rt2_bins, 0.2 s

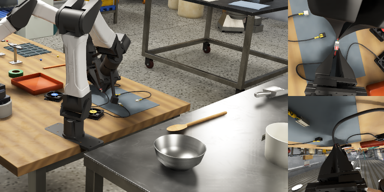R 360 -166 35, 37 61 -70, -88 46 -6, 3. L 381 -127 32, -22 -51 -83, -87 49 -7, 12. Camera -933 -1249 682, 76 53 -37, 59 -80 7

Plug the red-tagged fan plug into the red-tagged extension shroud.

0 129 128 128 128 127 129 173 128 128 128 128 128 128 250
